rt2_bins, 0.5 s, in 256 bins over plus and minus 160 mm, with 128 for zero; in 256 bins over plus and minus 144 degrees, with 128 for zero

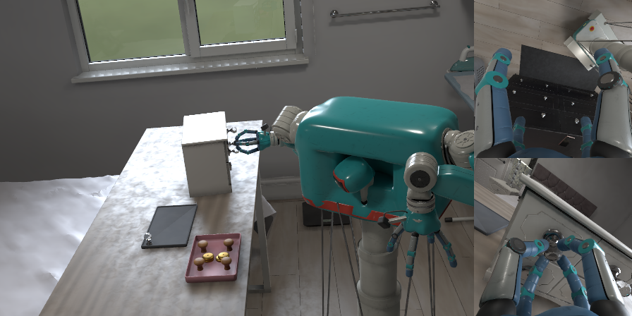R -196 -670 178, 63 -77 1, -75 -62 -21, 20, tips 0 -17 122, 17 0 122, 0 17 122, -18 0 122. L 372 256 273, -1 2 -100, 0 -100 -2, 126, tips 0 73 123, 73 0 123, 0 -73 123, -73 0 123. Base. Camera 1484 622 1065, -72 -56 -41, -57 81 -11

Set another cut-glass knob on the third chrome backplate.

0 127 128 127 175 89 108 243 128 128 128 128 128 128 128 128 128 128 128 127 128 128 128 128 128 128 0 128 128 128 128 128 128 128 128 128 128 128 128 128 128 128
